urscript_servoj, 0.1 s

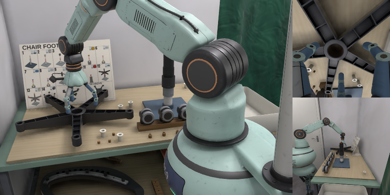R joints 57 55 73 5 49 67, 325 -522 93, -1 0 -100, -61 -80 0, 122, tips 0 -69 146, 60 34 147, -60 34 146. Torso joints 310. Base. Camera 294 576 581, -21 -89 -40, -97 24 -2
servoj([0.9936, 0.9643, 1.2780, 0.0959, 0.8558, 1.1672])
rq_move(36)
set_thumb([0.000, -0.069, 0.146])
set_index([0.060, 0.034, 0.147])
set_middle([-0.060, 0.034, 0.146])
set_torso([0.310])
set_base([0.000, 0.000, 0.0000])

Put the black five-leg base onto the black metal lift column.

servoj([0.9930, 0.9877, 1.2785, 0.0983, 0.8314, 1.1640])
set_thumb([0.000, -0.068, 0.147])
set_index([0.060, 0.035, 0.146])
set_middle([-0.060, 0.035, 0.146])
